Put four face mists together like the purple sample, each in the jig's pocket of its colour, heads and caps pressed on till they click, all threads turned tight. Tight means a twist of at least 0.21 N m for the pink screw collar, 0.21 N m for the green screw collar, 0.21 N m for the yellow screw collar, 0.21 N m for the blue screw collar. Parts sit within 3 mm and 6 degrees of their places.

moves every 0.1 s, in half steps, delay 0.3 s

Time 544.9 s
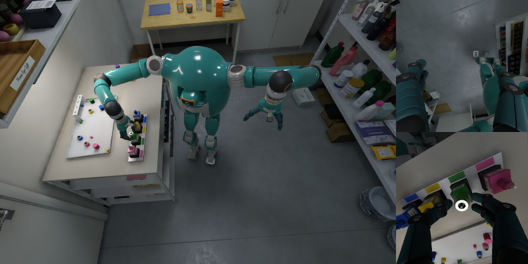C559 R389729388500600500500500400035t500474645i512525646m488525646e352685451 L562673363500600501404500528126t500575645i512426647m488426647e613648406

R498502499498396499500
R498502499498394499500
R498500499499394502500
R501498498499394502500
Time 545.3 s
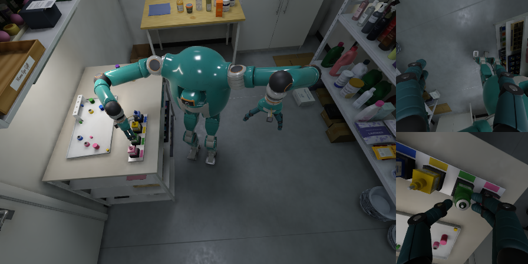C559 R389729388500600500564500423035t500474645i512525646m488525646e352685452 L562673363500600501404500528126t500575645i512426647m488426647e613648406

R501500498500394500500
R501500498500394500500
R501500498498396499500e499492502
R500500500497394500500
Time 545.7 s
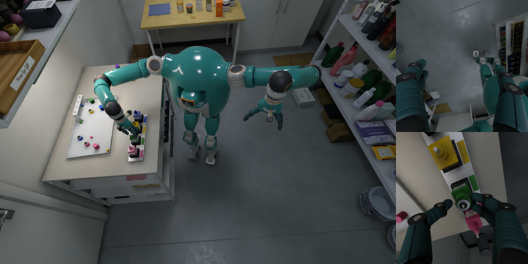C559 R389729388500600500600500492035t500474645i512525646m488525646e352686451 L562673363500600501404500528126t500575645i512426647m488426647e613648406

R498500499499394502500
R501500498499394502500
R501500498500394500500
R500500500498396499500
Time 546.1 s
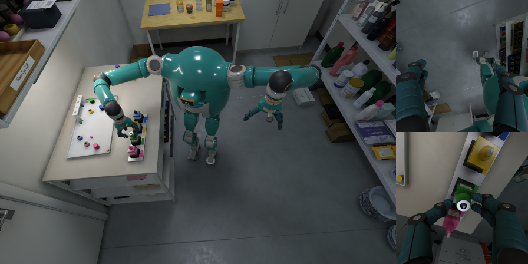C559 R389729388500600500569500573035t500474645i512525646m488525646e352685451 L562673363500600501404500528126t500575645i512426647m488426647e613648406

R500500500498394499500
R502500501499394502500
R503500500499400502500
R501500498500434500500
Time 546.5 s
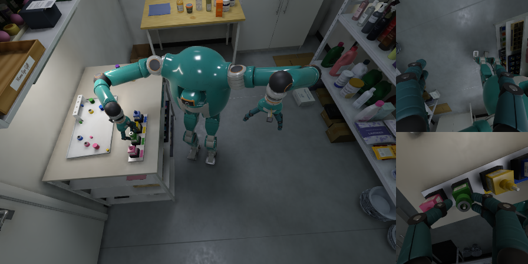C559 R389729388500600500497500600035t500474645i512525646m488525646e352685451 L562673363500600501404500528126t500575645i512426647m488426647e613648406

R500500500500474500500
hold
hold
R500500500500516500500t500503500i500497500m500497500
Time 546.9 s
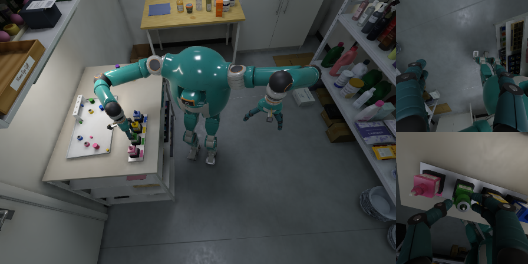C559 R389729388500600500458500591035t500474645i512525646m488525646e352685450 L562673363500600501404500528126t500575645i512426647m488426647e613648406

R500500503500534500500t500505500i500496500m500495500
R499500502500554500500i500496500
R500500500501568498500t500504500i500496500m500495500
R500500500501586498500t500504500i500496500m500495500
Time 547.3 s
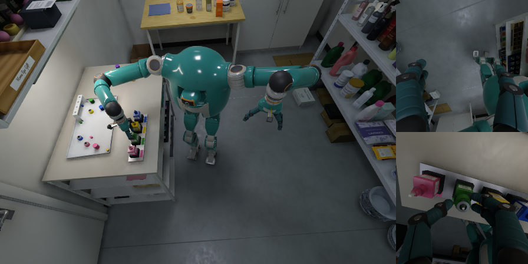C559 R389729388500600500469500595030t500476645i512523646m488523646e352685451 L562673363500600501404500528126t500575645i512426647m488426647e613648406

R500502500500598500500t500499500i500496500m500495500
R497502500502602501500t500505498i500497499m500495498
R497502500503604500500t500518493i500488496m500486495
R500502500501604498500t500530485i500480491m500478490
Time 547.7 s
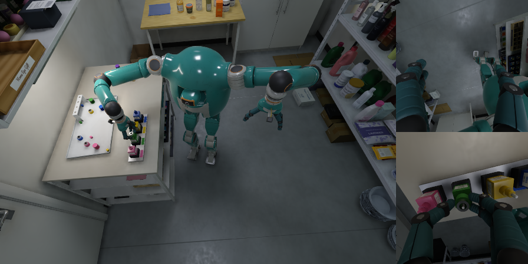C559 R389729388500600500539500592024t500478646i512519647m488520647e352685451 L562673363500600501404500528126t500575645i512426647m488426647e613648406

R500500500500604500500t500531483i500478490m500475488
R499500502502604501500t500530484i500477490m500473488
R499500502502604501500
R500500500500604500500e499492502
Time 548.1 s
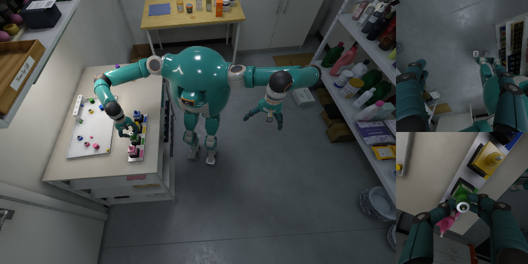C559 R389729388500600500593500538019t500482644i512517645m488519646e352685451 L562673363500600501404500528126t500575645i512426647m488426647e613648406

R500500500500602500500
R499500502501602498500
R499500502501604498500
R502500501503604500500
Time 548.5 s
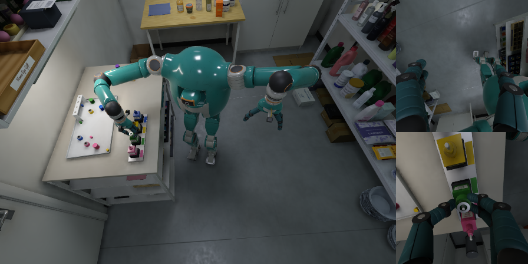C559 R389729389500600500596500471019t500482644i512517645m488519646e352685452 L562673363500600501404500528126t500575645i512426647m488426647e613648406

R502500501502604501500
R500500500502604501500
R500500500500604500500
R502500501501604498500
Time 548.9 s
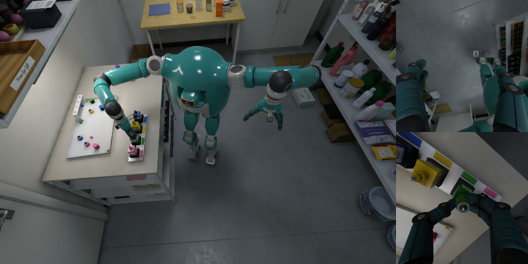C559 R389729389500600500539500408019t500482644i512517645m488519646e352685452 L562673363500600501404500528126t500575645i512426647m488426647e613648406

R502500501501602498500
R500500500503604500500
R501500498502604501500
R501500498500604500500
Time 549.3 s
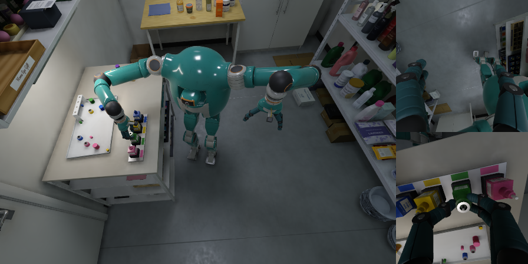C559 R389729389500600500464500407019t500482644i512517645m488519646e352685452 L562673363500600501404500528126t500575645i512426647m488426647e613648406

R503500500500604500500
R500500500501604498500
R501500498501604498500
R501500498502604501500
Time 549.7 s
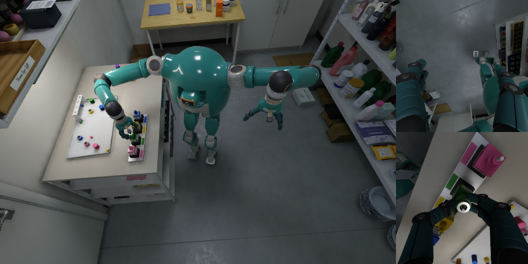C559 R389730389500600500409500459019t500482644i512517645m488519646e352686451 L562673363500600501404500528126t500575645i512426647m488426647e613648406

R501500498502602501500
R500500500501602498500
R498500499501596498500
R498500499500562500500
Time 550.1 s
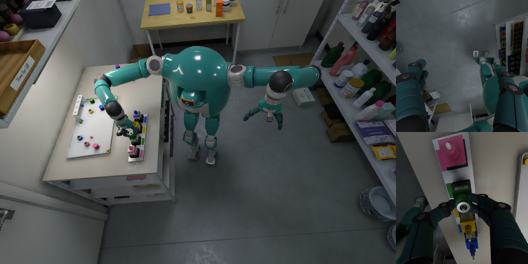C559 R389730388499600500404499526019t500482644i512517645m488519646e352686451 L562673363500600501404500528126t500575645i512426647m488426647e613648406

hold
hold
hold
R500500500500492500500t500516494i500489496m500485495
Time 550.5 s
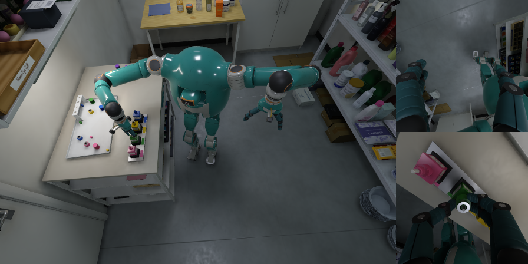C559 R389730388500600500426500567019t500482644i512517645m488519646e352686451 L562673363500600501404500528126t500575645i512426647m488426647e613648406

R500500500500482500500t500501500i500499500m500499500
R502500501500462500500t500499500i500501500m500501500
R502500501500442500500t500498500i500502500m500503500
R500500500498420499500t500498500i500503500m500504500
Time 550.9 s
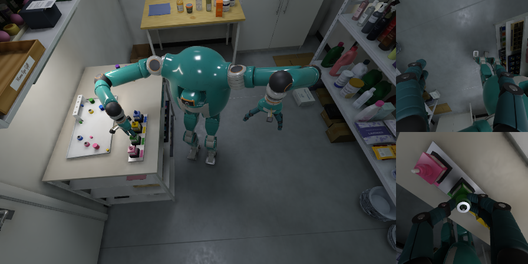C559 R389730388500600500422500562021t500481645i512518646m488520647e352686451 L562673363500600501404500528126t500575645i512426647m488426647e613648406

R500500500498402499500t500497500i500503500e498492503
R500500503497396500500t500498499
R500500503499396502500
R499500502499394502500i500502500m500501500
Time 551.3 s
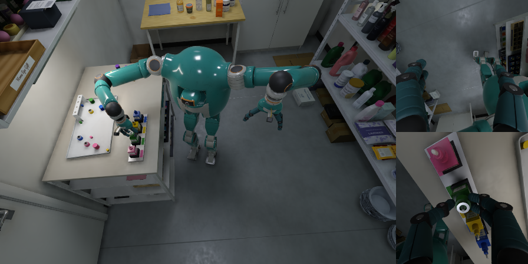C559 R389730388500600500400500509028t500477645i512521646m488524647e352686451 L562673363500600501404500528126t500575645i512426647m488426647e613648406

R499500502500394500500t500498501i500503500
R499500502500394500500
R497500500498396499500t500498501m500501500
R498500499498396499500
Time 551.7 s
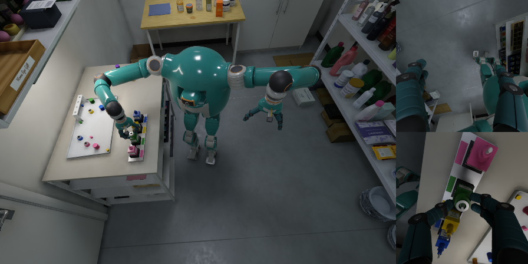C559 R389730389500600500430500428032t500475645i512524646m488525647e352685451 L562673363500600501404500528126t500575645i512426647m488426647e613648406

R500500500499394502500i500501501
R500500500499394502500
R499500502500396500500t500499500
R497500500500394500500
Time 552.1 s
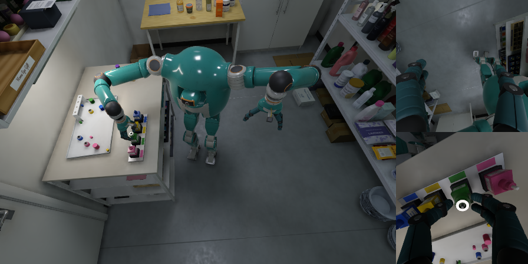C559 R389730389500600500492500400034t500474645i512525646m488525647e352685452 L562673363500600501404500528126t500575645i512426647m488426647e613648406

R498500499498394499500
R498500499498396499500
R498500499499394502500
R501500498499394502500
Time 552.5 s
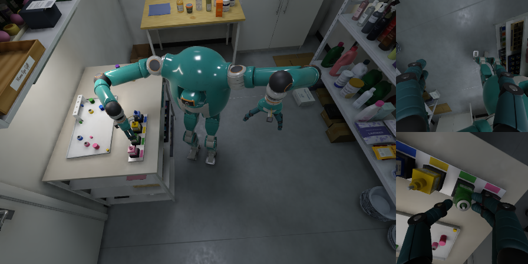C559 R389730389500600500573500431035t500473645i512526647m488526647e352686452 L562673363500600501404500528126t500575645i512426647m488426647e613648406

R501500498498394499500
R500500500498396499500e499492504
R500500500499396502500
R501500498499396502500
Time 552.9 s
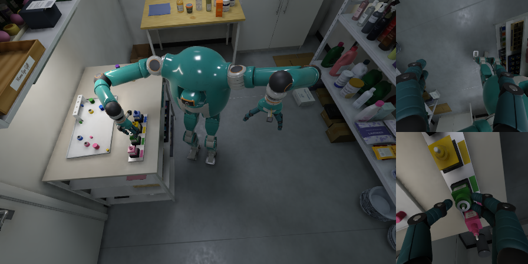C559 R389730389500600500600500504035t500473645i512525647m488526647e352686451 L562673363500600501404500528126t500575645i512426647m488426647e613648406

R501502498500394500500
R500500497498394499500
R501500498497394500500
R502500501497394500500
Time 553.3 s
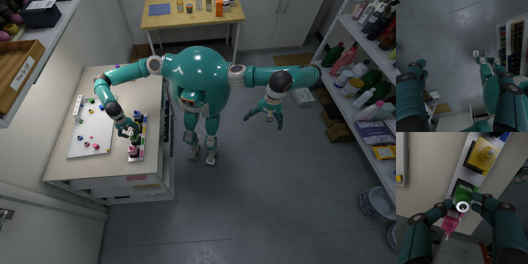C559 R389730388500600500575500566035t500473645i512525647m488526647e352685451 L562673363500600501404500528126t500575645i512426647m488426647e613647406

R502500501499394502500
R500500500500394500500
R501500498500402500500
R501500498500438500500
